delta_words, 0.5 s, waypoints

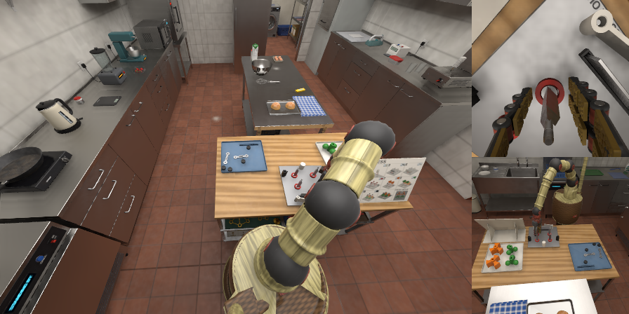R 542 928 505, 0 100 -1, -63 0 -78, 52. Base. Camera 1793, 0 78 63, 100 0 0

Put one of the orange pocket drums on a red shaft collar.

R up 197 B500500500
